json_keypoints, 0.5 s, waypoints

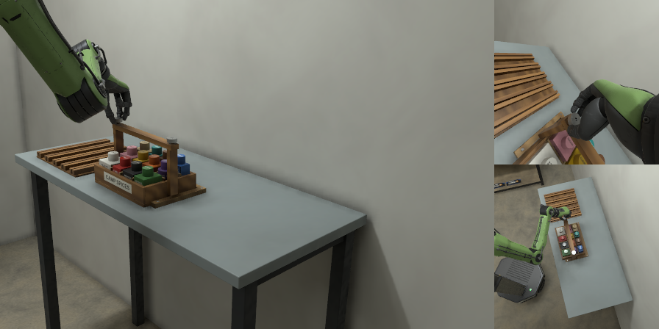R 479 -392 183, -6 -15 -99, 83 -56 4, 25, tips 15 26 124, 24 65 125, 6 66 125, -10 40 65. Base. Camera -1087 -492 557, 93 -18 -32, -17 -98 4
{"arm": {"points": [486.5, -373.3, 301.0, 460.8, -379.2, 181.8, 497.8, -404.2, 183.4], "thumb": [14.7, 25.5, 124.2], "index": [24.1, 64.6, 125.3], "middle": [6.2, 65.8, 124.7], "ring": [-10.2, 40.4, 65.3]}, "base": [0.0, 0.0, 0.000]}

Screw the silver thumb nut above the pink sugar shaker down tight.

{"arm": {"points": [480.4, -388.1, 301.9, 469.0, -382.6, 181.8, 487.0, -402.4, 182.2], "thumb": [16.0, 36.0, 122.3], "index": [23.3, 58.4, 124.6], "middle": [6.2, 60.8, 124.3], "ring": [-10.2, 40.5, 64.0]}, "base": [0.1, 0.0, 0.000]}
